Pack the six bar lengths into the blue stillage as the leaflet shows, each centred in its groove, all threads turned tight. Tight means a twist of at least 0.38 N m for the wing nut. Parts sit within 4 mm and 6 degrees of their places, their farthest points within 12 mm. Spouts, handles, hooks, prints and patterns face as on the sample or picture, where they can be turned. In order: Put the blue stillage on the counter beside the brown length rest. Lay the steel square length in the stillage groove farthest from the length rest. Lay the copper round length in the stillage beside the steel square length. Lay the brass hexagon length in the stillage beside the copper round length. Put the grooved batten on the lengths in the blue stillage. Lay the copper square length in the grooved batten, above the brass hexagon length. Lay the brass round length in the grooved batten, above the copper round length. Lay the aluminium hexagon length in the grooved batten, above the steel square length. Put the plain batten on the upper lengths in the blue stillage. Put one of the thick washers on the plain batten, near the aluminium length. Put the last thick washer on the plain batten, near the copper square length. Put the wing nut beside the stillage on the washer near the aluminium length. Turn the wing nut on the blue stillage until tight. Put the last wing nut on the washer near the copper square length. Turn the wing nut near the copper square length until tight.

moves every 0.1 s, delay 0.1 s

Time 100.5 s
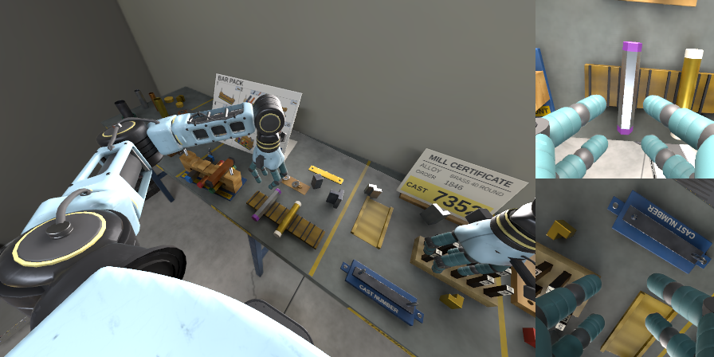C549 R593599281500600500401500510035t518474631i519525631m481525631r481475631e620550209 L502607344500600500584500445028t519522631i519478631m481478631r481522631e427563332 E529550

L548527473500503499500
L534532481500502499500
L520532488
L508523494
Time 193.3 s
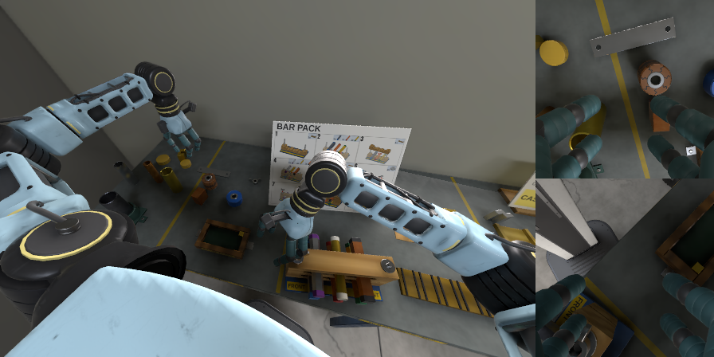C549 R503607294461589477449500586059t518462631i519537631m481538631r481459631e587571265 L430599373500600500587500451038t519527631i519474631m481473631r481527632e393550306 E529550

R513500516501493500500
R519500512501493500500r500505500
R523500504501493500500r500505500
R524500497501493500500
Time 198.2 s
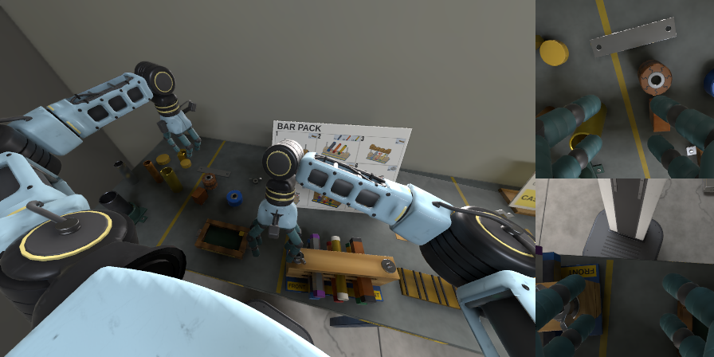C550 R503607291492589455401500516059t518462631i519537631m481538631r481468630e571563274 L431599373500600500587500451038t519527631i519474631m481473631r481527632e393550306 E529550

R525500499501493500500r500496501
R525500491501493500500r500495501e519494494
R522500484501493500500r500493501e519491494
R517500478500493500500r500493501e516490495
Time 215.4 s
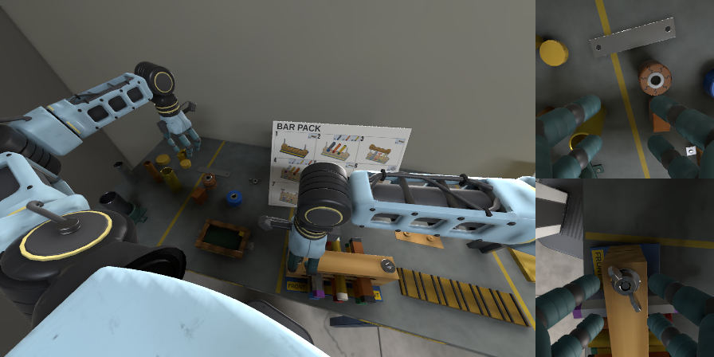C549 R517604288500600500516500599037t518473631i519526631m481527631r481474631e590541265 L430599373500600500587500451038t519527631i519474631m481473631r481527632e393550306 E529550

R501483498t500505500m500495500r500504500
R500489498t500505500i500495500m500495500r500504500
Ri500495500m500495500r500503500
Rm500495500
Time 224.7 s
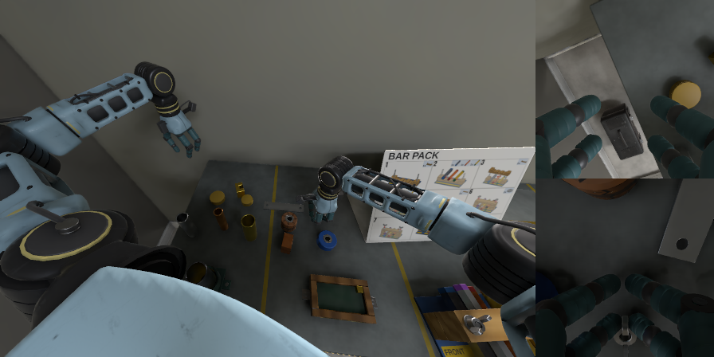C550 R542639330500600500486500599006t518488631i519510631m481512631r481489631e584564268 L430599373500600500587500451038t519527631i519474631m481473631r481527632e393550306 E529550

Rm500504500
Ri500502500
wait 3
R501494499e499494502
R502485499
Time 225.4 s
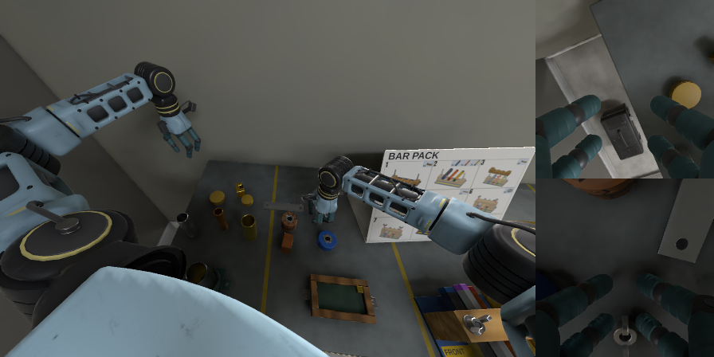C550 R543639330500600500486500599017t518483631i519517631m481517631r481483631e584564268 L430599373500600500587500451038t519527631i519474631m481473631r481527632e393550306 E529550

R507477500
R515472501
R522473502
R526477502500501500500
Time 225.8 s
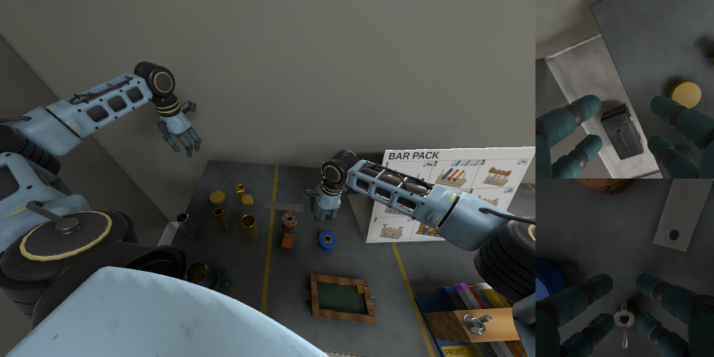C550 R544633330500600500486500599017t518483631i519517631m481517631r481483631e586560268 L430599373500600500587500451038t519527631i519474631m481473631r481527632e393550306 E529550

R522483502
R514490500
hold
hold
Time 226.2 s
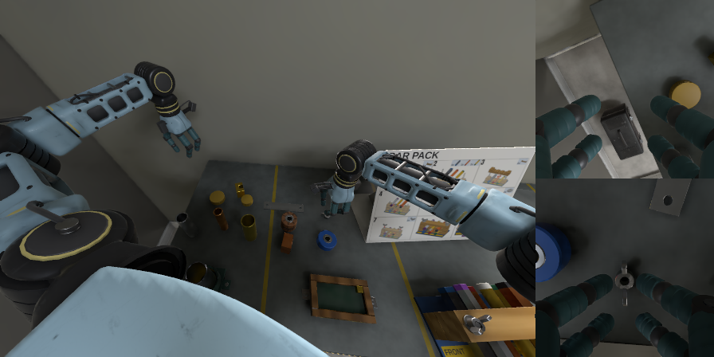C550 R551627331500600500487500599017t518483631i519517631m481517631r481483631e590557266 L430599373500600500587500451038t519527631i519474631m481473631r481527632e392550306 E529550

hold
hold
R500509499500499500500
R500519499
R500526498500499501500
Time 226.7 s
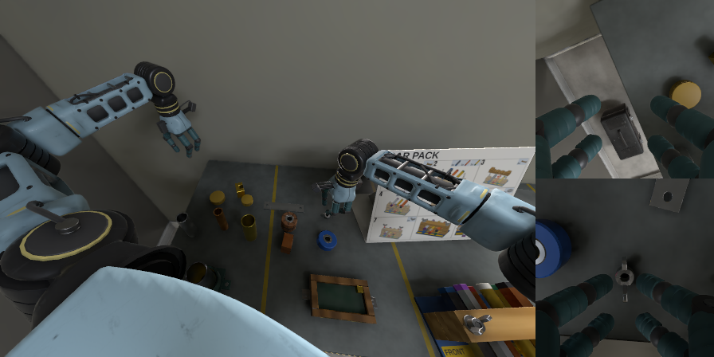C550 R552627331500600500487500599017t518483631i519517631m481517631r481483631e590557266 L430599373500600500587500451038t519527631i519474631m481473631r481527632e393550306 E529550

R500527498
R500524498
R500520499
R500512499
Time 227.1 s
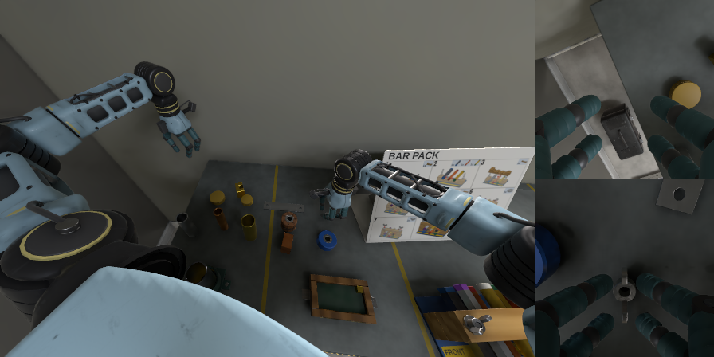C550 R552635331499600500486500599017t518483631i519517631m481517631r481483631e589562266 L430599373500600500587500451038t519527631i519474631m481473631r481527632e392550306 E529550

hold
hold
R501500498t500505500i500494500m500494500r500506500
hold
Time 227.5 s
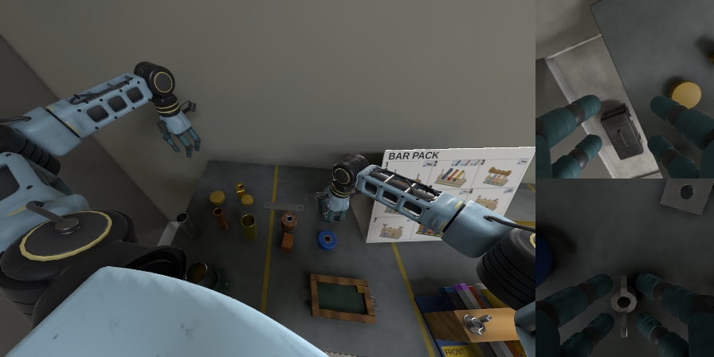C550 R552639331499600500486500599017t518483631i519517631m481517631r481483631e588564266 L430599373500600500587500451038t519527631i519474631m481473631r481527632e393550306 E529550

Rt500505500r500506500
Rt500505500i500494500m500494500r500506500
Rt500505500i500494500m500494500r500506500
Rt500505500i500494500m500494500r500506500
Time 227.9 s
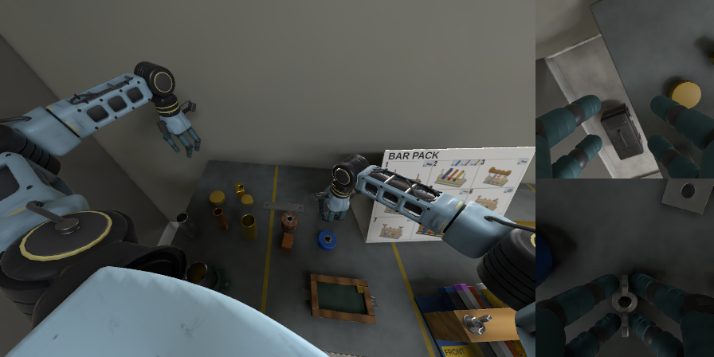C550 R552639331499600500486500599005t518489631i519511631m481511631r481490632e588564266 L430599373500600500587500451038t519527631i519474631m481473631r481527632e392550306 E529550

Rt500505498i500491496m500491496r500510496
Rt500517490i500473483m500473483r500528482
Rt500527481i500460467m500460467r500540466
Rt500530478i500458461m500457461r500543460
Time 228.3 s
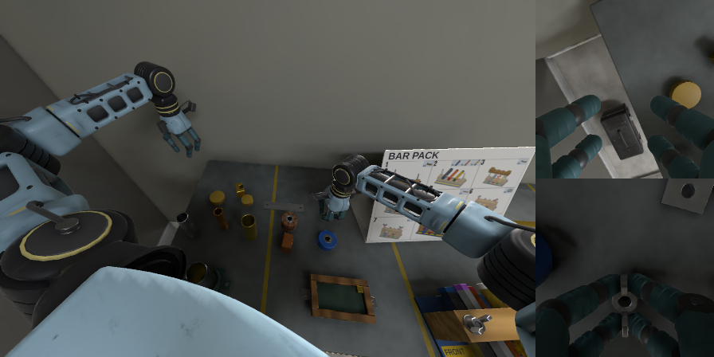C550 R552639331499600500486500599000t518492631i519508631m481508632r481492632e588564266 L430599373500600500587500451038t519527631i519474631m481473631r481527632e393550306 E529550

Rt500529479i500459462r500542461
Rt500528480
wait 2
E493500
E472500
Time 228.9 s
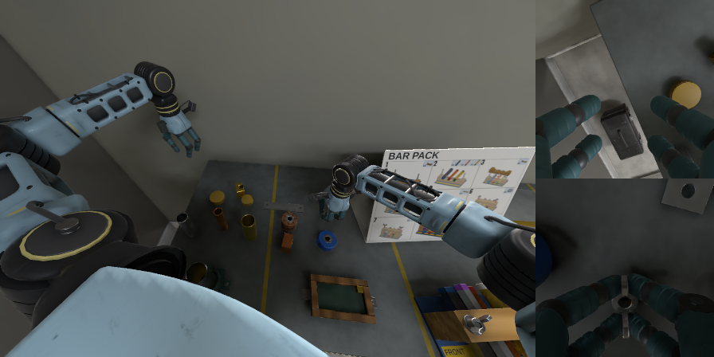C550 R552639331499600500486500599000t518493630i519507631m481507631r481493631e588564266 L430599373500600500587500451038t519527631i519474631m481473631r481527632e392550306 E529550

E441500
E406500
E377500
E357500
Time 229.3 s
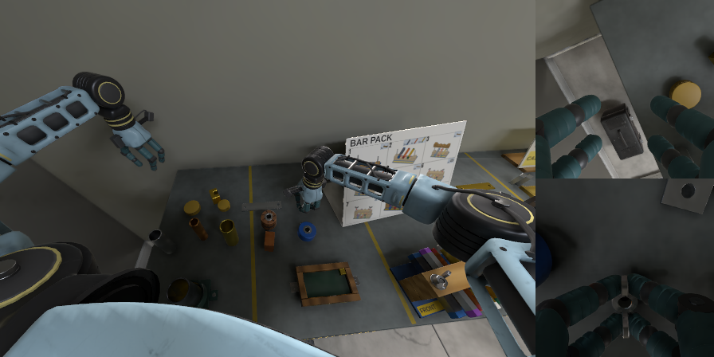C550 R526639341499600500462500592000t518493630i519507631m481507631r481493631e578564287 L398599352500600500597500475038t519527631i519474631m481473631r481527632e378550277 E514550

E351500
E357500
E376500
E406500
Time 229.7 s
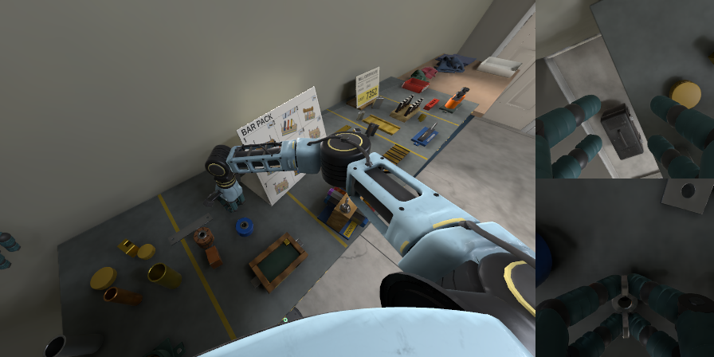C549 R460639338500600500416500554000t518493630i519507631m481507631r481493631e533564323 L349599273500600500594500534038t519527631i519474631m481473631r481527632e375550201 E480550

E443500
hold
hold
hold
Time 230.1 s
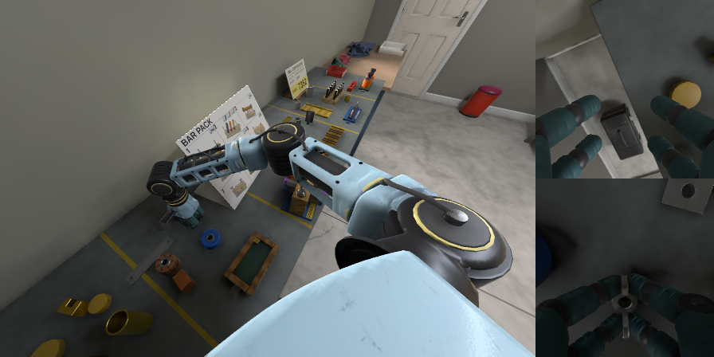C549 R435639325500600499405500531000t518493630i519507631m481507631r481493631e510564329 L344599234500600500582500557038t519527631i519474631m481473631r481527632e388550171 E465550

hold
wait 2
R501486500e498491501
R502471500t500527481i500459462e501482504
R504452501
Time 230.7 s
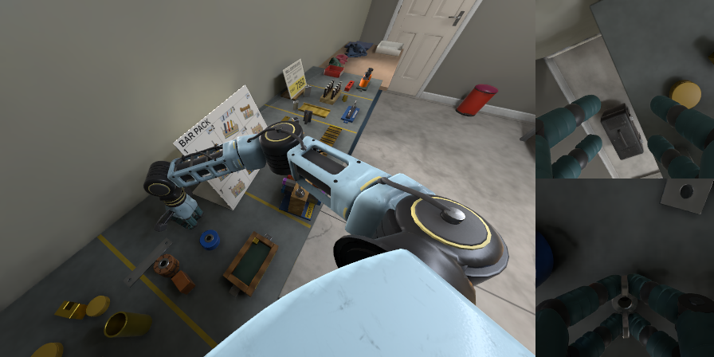C549 R434637325500600500405500531000t518493630i519507631m481507631r481493631e509563329 L344599233500600500582500558038t519527631i519474631m481473631r481527632e388550170 E465550

R509441501
R519436505
R530438508
R544448512e542474518
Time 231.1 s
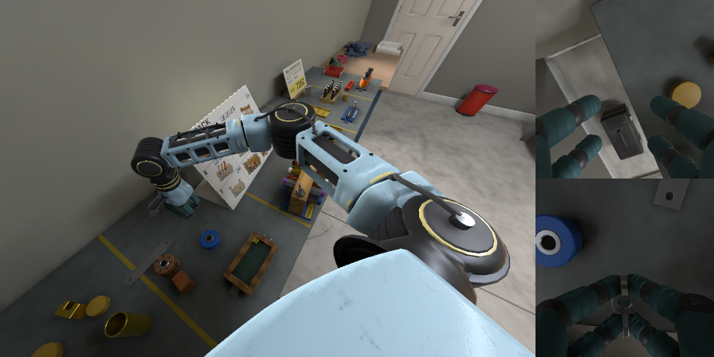C549 R438618326499600500405499530000t518493630i519507631m481507631r481493631e513554333 L344599233500600500582500558038t519527631i519474631m481473631r481527632e388550170 E465550

R555460516e551480518
R564475518500499499500e559486516
R568486519e563492512
R570494520
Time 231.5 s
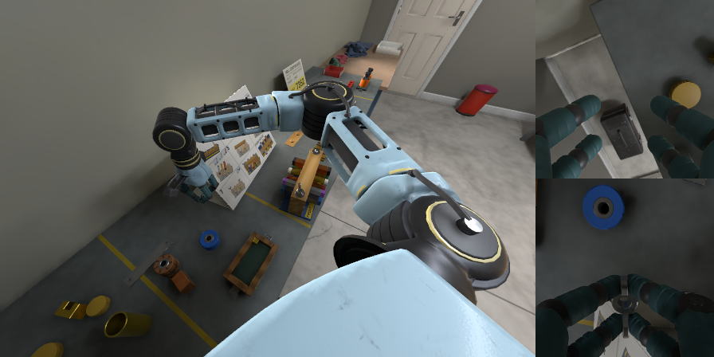C549 R455606331499600500405499530000t518493630i519507631m481507631r481493631e529547339 L344599233500600500582500558038t519527631i519474631m481473631r481527632e388550170 E465550

R570497521
R570499523
R569500525
R568500528
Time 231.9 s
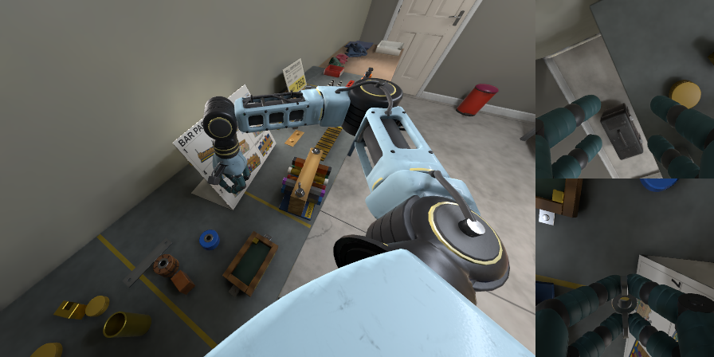C549 R477604338499600500404499529000t518493630i519507631m481507631r481493631e552546340 L344599233500600500582500558038t519527631i519474631m481473631r481527632e388550170 E465550

R567500531e560502482
R566500534t501527482m500458460
R564500536
R562500539
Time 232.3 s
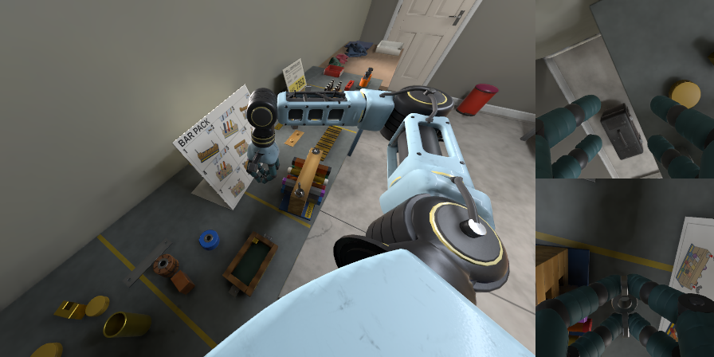C549 R499605348499600500404499529000t519493630i519507631m481507631r481493631e572548334 L344599233500600500582500558038t519527631i519474631m481473631r481527632e388550170 E465550

R561500541
R559500544
R558501546
R556501547
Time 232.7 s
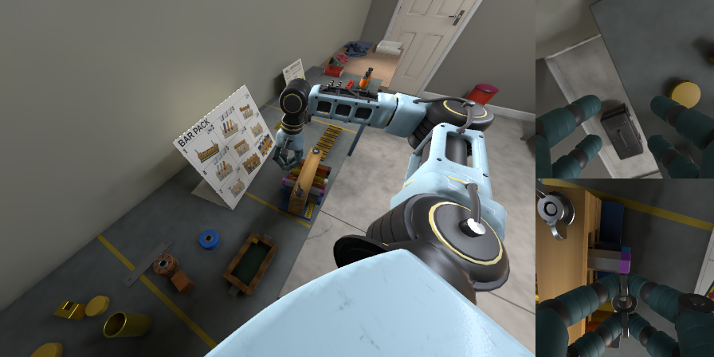C549 R518605361499600499404499529000t519493630i519507631m481507631r481493631e586550327 L344599233500600500582500558038t519527631i519474631m481473631r481527632e387550170 E465550

R555500548
R555500548501499499500
R553501546
R546502539
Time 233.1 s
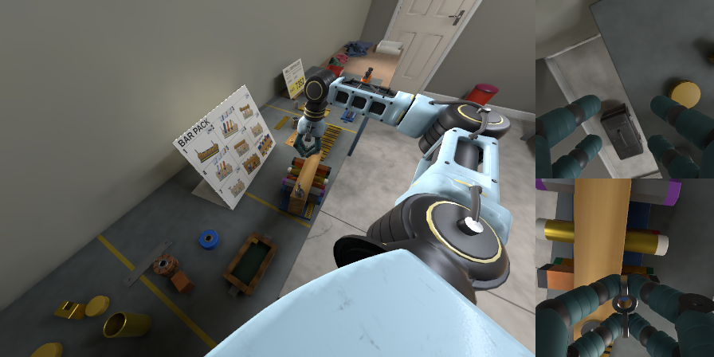C549 R536605377499600499404500529000t519493630i519507631m481507631r481493631e590550323 L344599233500600500582500558038t519527631i519474631m481473631r481527632e387550170 E465550

R536502530
R523502519
hold
hold
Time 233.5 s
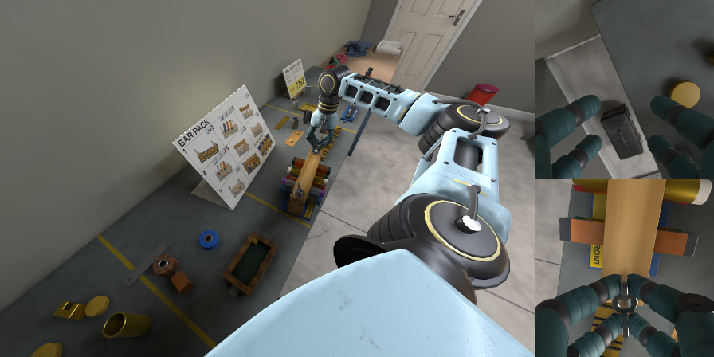C549 R547606386500600499404500529000t519493630i519507631m481507631r481493631e590551323 L344599233500600500582500558038t519527631i519474631m481473631r481527632e387550170 E465550

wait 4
R500499499
R499499499
hold
hold
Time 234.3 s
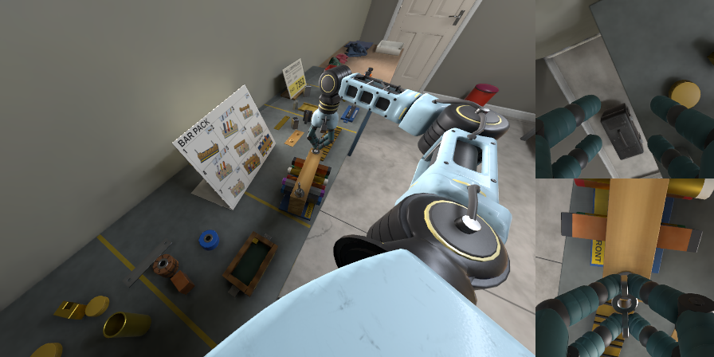C549 R547606387500600500404500529000t519493630i519507631m481507631r481493631e590551323 L344599233500600500582500558038t519527631i519474631m481473631r481527632e387550170 E465550

hold
R501504499
R501509500
R501511500500500501500
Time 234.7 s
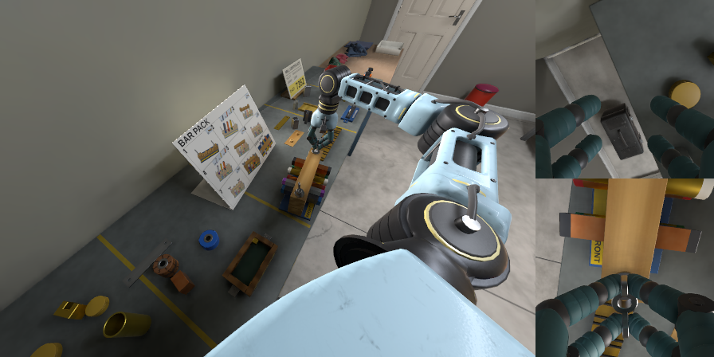C549 R547606387500600500404500529000t519493630i519507631m481507631r481493631e590551323 L344599233500600500582500558038t519527631i519474631m481473631r481527632e387550170 E465550

R500511500
R500507499t500527483
hold
hold
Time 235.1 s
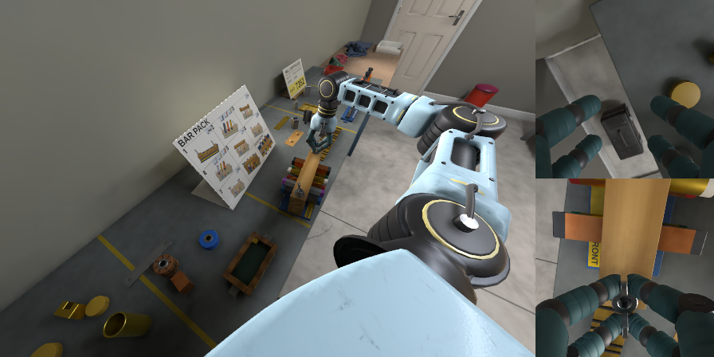C549 R547609387499600500404499529000t519493630i519507631m481507631r481493631e590551323 L344599234500600500582500558038t519527631i519474631m481473631r481527632e387550171 E465550

hold
R500502499500522499500e498498501
R500502499500544499500
R500502499500561500500
R500502499499567500500
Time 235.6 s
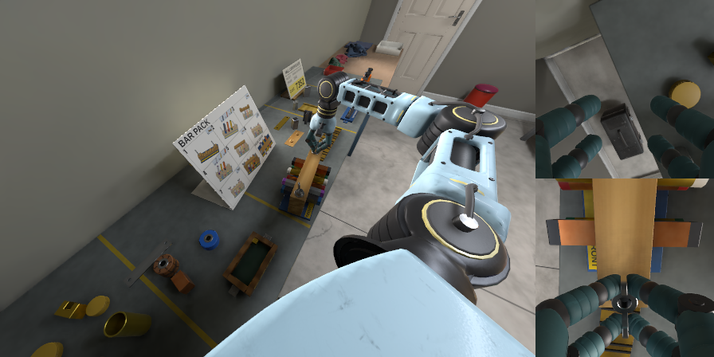C549 R547610388500600501411500546000t519493630i519506631m481507631r481493631e590552324 L344599234500600500582500558038t519527631i519474631m481473631r481527632e387550171 E465550

R500502500499569500500
R500502500499569500500
R500501500500569500500
R500502500500566500500t500521488i500466475m500465473r500535473
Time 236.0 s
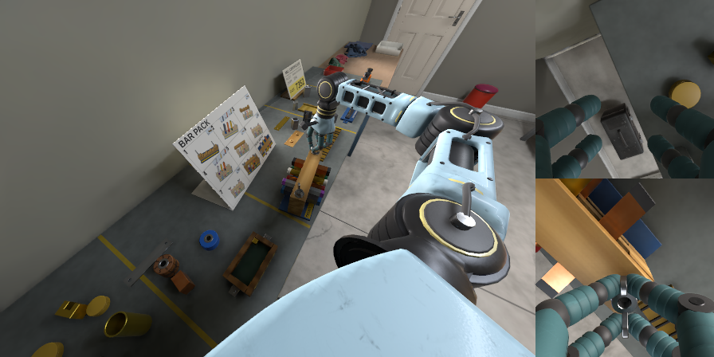C549 R547610388500600500468500595000t519493630i519506631m481507631r481493631e589552324 L344600234500600500582500558038t519527631i519474631m481473631r481527632e387550171 E465550

R500502500500548500500t500507497i500487494m500486493r500514493
Rt500499500i500501500m500501500r500499500
Rt500497500i500503500m500503500r500497500
Rt500496500i500505500m500504500r500495500
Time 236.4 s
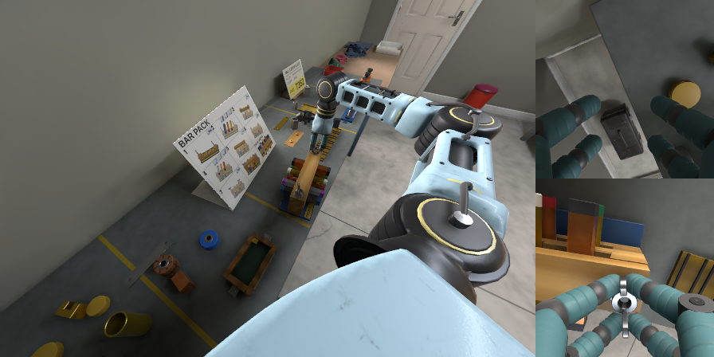C549 R547610388500600500526500596000t518491630i519507631m481509631r481492631e589552324 L344600234500600500582500558038t519527631i519474631m481473631r481527632e387550171 E465550

R501501499500501500500t500485500i500516499m500515499r500483499
R501500499t500484500i500515500r500485499e500496500 Le500501500
Rt500491501i500510500m500510500r500490500
Rt500499500
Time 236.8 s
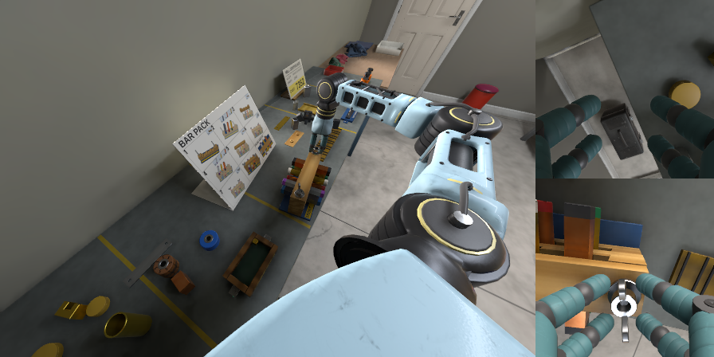C549 R547611388500600500529500596025t518478631i519519631m481520631r481480631e589552323 L344600233500600500582500558038t519527631i519474631m481473631r481527632e387550170 E465550

hold
Rt500501500
hold
hold
R502487499t500488500i500513500m500512500r500488500
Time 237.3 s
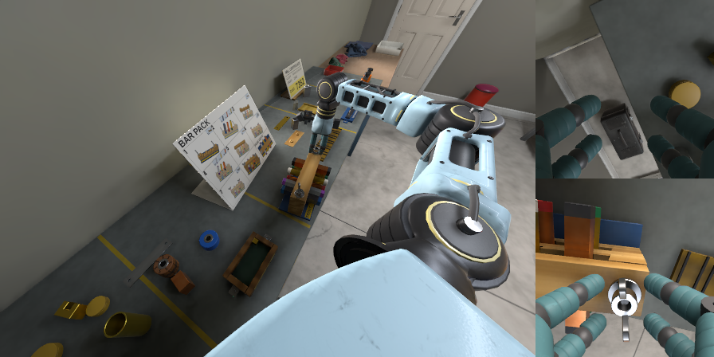C549 R547610388500600500529500596030t518477631i519523631m481524631r481476631e589551324 L344599233500600500582500558038t519527631i519474631m481473631r481527632e387550170 E465550

R502476498500497500500t500485500i500515500m500514500r500486500
R502476498500479500500
R501485499500459500500i500507500m500507500
R501495499500443500500
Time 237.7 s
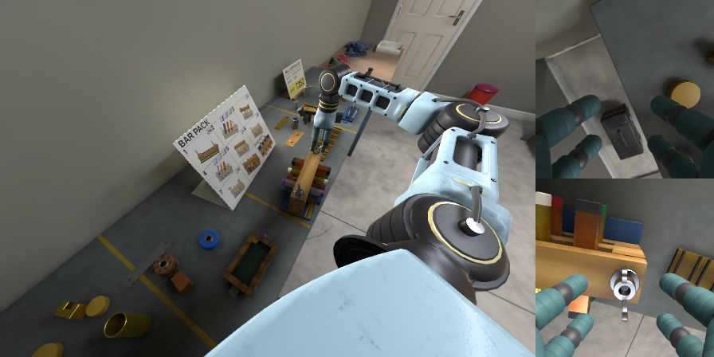C549 R547604387500600500518500598057t518463631i519536631m481536631r481464631e590550323 L344599233500600500582500558038t519527631i519474631m481473631r481527632e387550170 E465550

R501499499500440499500r500498500
R506499498502456494500
R511497497505476488500
R515496496507492484500
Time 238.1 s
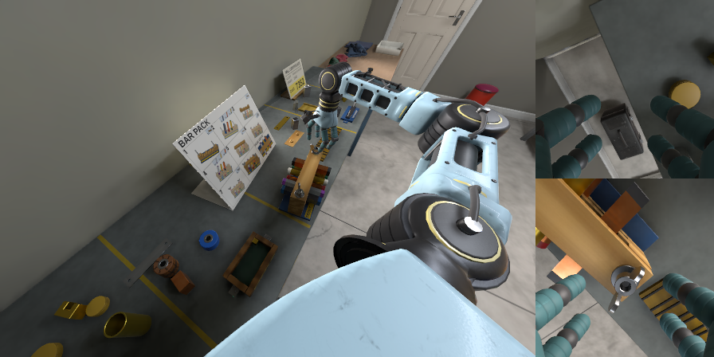C549 R548604387503600502459500591059t518462631i519537631m481538631r481462631e590550323 L344599233500600500582500558038t519527631i519474631m481473631r481527632e387550170 E465550

R516495496509498482500
R517496496509500482500
R517497496509500482500
R514501497509500482500
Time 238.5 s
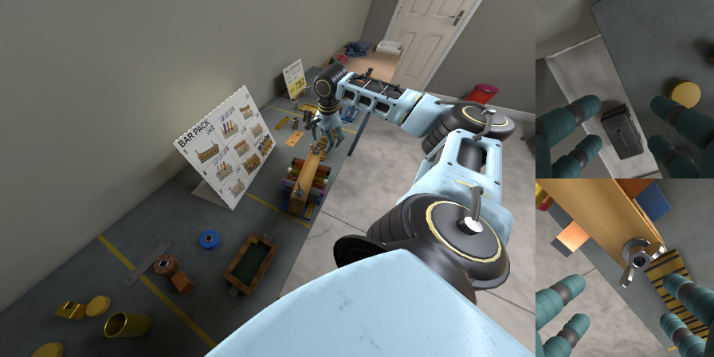C549 R554602387523597512455500589059t518462631i519538631m481538631r481462631e591551322 L344599233500600500582500558038t519527631i519474631m481473631r481527632e387550170 E465550

R510505498509500482500
R507511498506500487500
R507514496
R510511491501499498500
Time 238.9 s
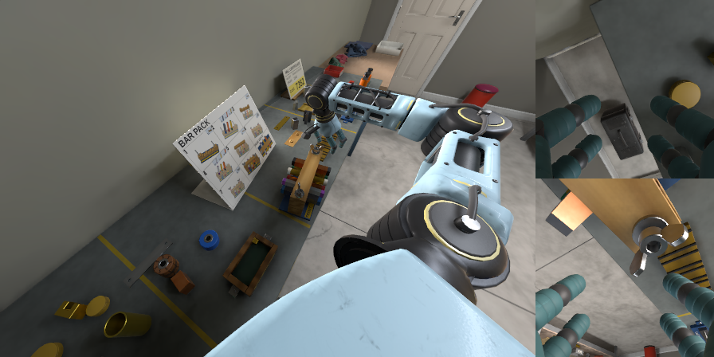C549 R557604386540590520455500589059t518462631i519538631m481538631r481462631e591551322 L344599234500600500582500558038t519527631i519474631m481473631r481527632e387550170 E465550

R514506486501498500500
R512502481501497500500
R507500478500497500500
R499500477500497500500
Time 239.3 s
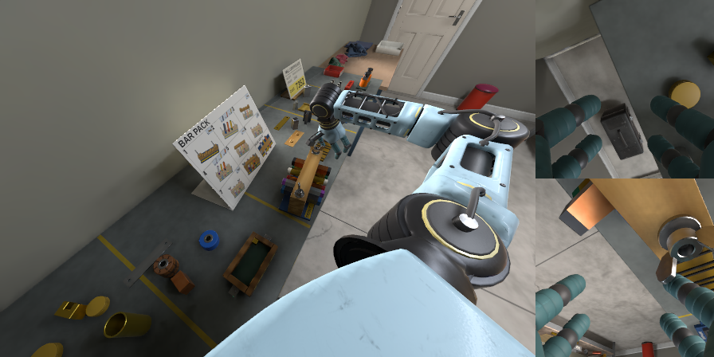C549 R561607382540589522453499588060t518462631i519538631m481538631r481462631e595552318 L344599233500600500582500558038t519527631i519474631m481473631r481527632e387550170 E465550

R491500479499497500500
R485500482499496500500
R480500487499496500500i500496500
R478500495500496500500i500496500
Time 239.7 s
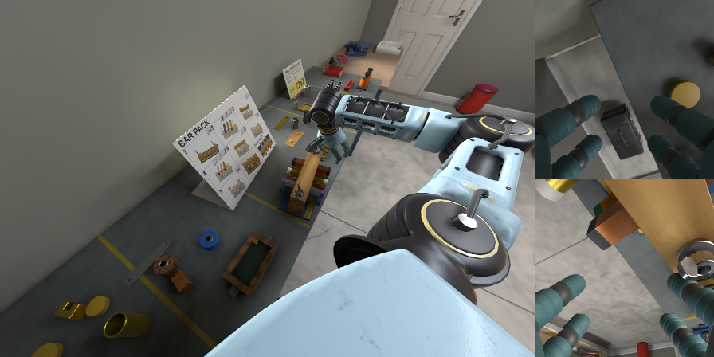C549 R558607376539589523450500587062t518462631i519540631m481538631r481462631e597552316 L344599234500600500582500558038t519527631i519474631m481473631r481527632e387550170 E465550

R477500503500496500500i500497500
R479500511500496500500
R483500517500496500500
R490500521500496500500i500503500
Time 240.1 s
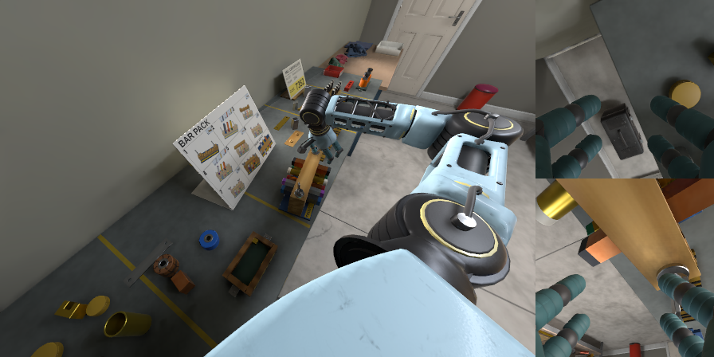C549 R551607377538589524446500584056t518462631i519534631m481538631r481462631e593552320 L344599234500600500582500558038t519527631i519474631m481473631r481527632e387550171 E465550

R497500524500496500500i500505500e489496510 Le500501500
R505500524500496500500i500506500
R512499523500496500500i500507500
R518500518500496500500i500508500
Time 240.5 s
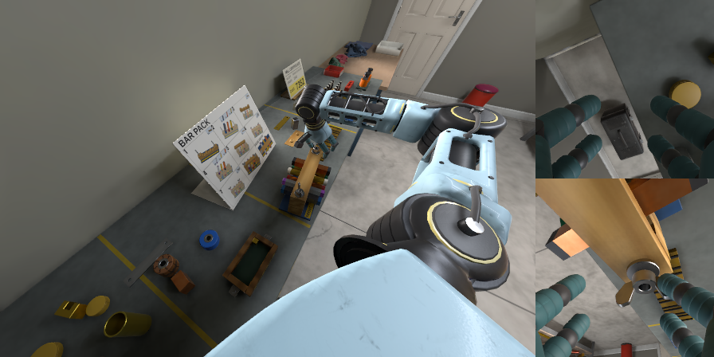C549 R550607385537589526442501582056t518462631i519534631m481538631r481462631e590551324 L344599234500600500582500558038t519527631i519474631m481473631r481527632e387550171 E465550

R523500512501497501500i500507500
R526500504501497501500
R526500497501497500500
R524500490500496500500
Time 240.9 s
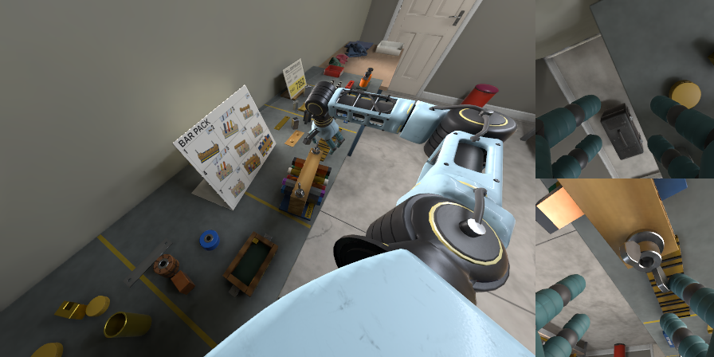C549 R557607388536589527439500579064t518462631i519542631m481538631r481462631e592551321 L344599233500600500582500558038t519527631i519474631m481473631r481527632e388550170 E465550

R519500484500496500500i500498501
R513500479500497500500i500496501
R507500477500497500500i500494501
R499500477500497499500i500492500
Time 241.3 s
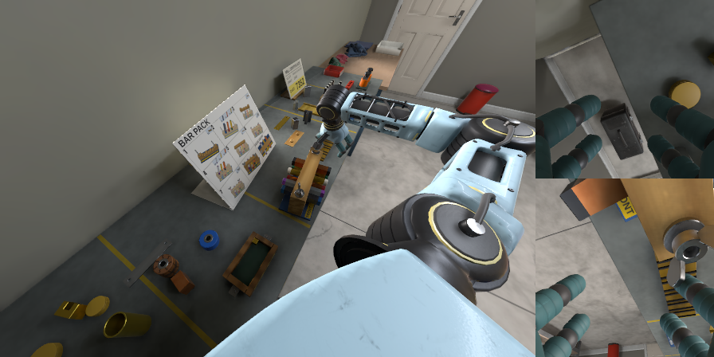C549 R562607383534589529436500577067t518462631i519545631m481538631r481462631e598552315 L344599233500600500582500558038t519527631i519474631m481473631r481527632e387550170 E465550

R491500478500496500500i500490500
R484500482500496500500i500490500
R479500487499496500500i500491500
R477500496499496500500i500494500
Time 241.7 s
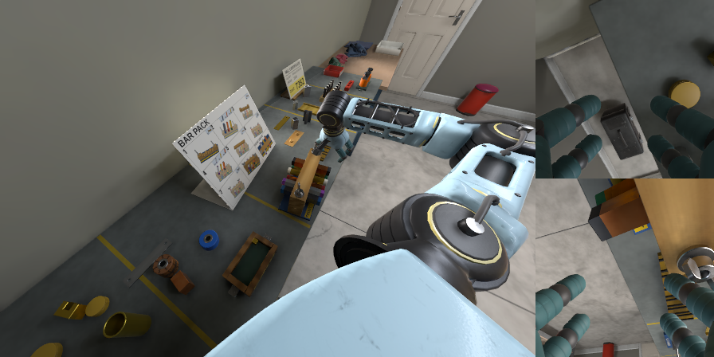C549 R559607377533589531433499574059t518462631i519537631m481538631r481462631e600553312 L344599234500600500582500558038t519527631i519474631m481473631r481527632e387550171 E465550

R477500504499496500500i500498500
R479500512500496500500i500501500
R483500517500496500500i500504500
R490500521500496500500i500506500
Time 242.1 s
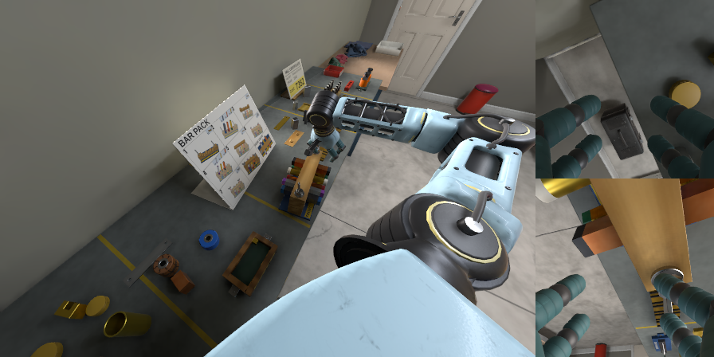C549 R552607379532589532430500571052t518462631i519530631m481538631r481462631e597552316 L344599234500600500582500558038t519527631i519474631m481473631r481527632e387550171 E465550

R497500524500496500500i500508500
R505500524i500509500
R512500523501497500500i500510500
R518500517501497500500i500510500
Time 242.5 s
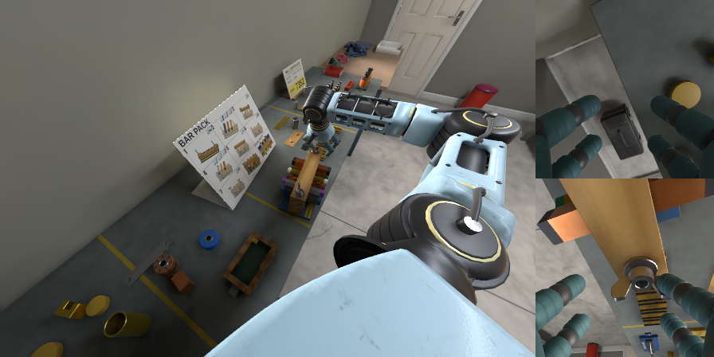C549 R551607387531589533427501568056t518462631i519534631m481538631r481462631e593552320 L344599234500600500582500558038t519527631i519474631m481473631r481527632e387550171 E465550

R522500511501496500500
R518499505
Ri500501501
Ri500499501
